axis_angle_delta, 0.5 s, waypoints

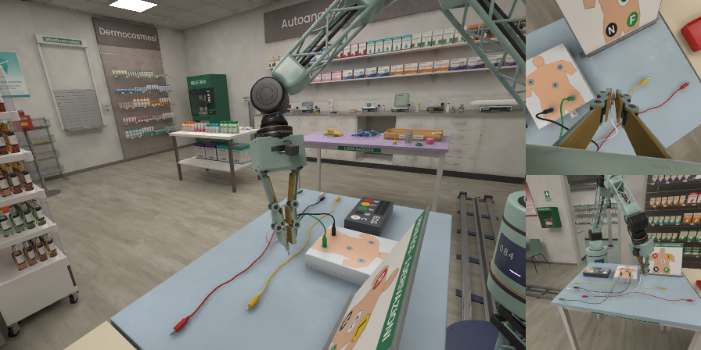R 840 166 115, -7 29 -95, 94 34 3, 10. Camera 849 729 451, 7 -95 -30, -100 -5 -6

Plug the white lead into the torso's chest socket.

position: -13.8 -2.7 2.7; rotation: -0.82 -0.44 0.36 33.6; gripper: 0.0
